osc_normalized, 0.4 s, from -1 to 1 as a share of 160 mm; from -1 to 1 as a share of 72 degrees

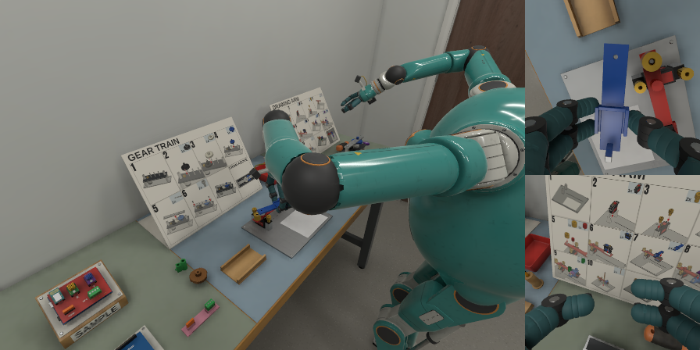R 527 -267 237, 72 27 -63, 36 -93 1, 30, tips 0 -24 129, 12 23 131, -12 23 131. L 416 326 122, -7 4 -100, 93 -36 -8, 24, tips 0 20 145, 12 -21 147, -12 -21 146. Base. Camera 38 826 589, 57 -65 -51, -76 -65 -2

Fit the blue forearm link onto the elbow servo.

[0.000, 0.000, 0.000, 0.000, 0.000, 0.000, 0.53, 0.000, 0.000, 0.000, 0.000, 0.000, 0.000, 0.000, 0.000, 0.000, -0.026, -0.268, -0.007, -0.006, -0.006, -0.420, 0.85, 0.000, 0.000, 0.000, 0.000, 0.000, 0.000, 0.000, 0.000, 0.000, 0.000, 0.000, 0.000]
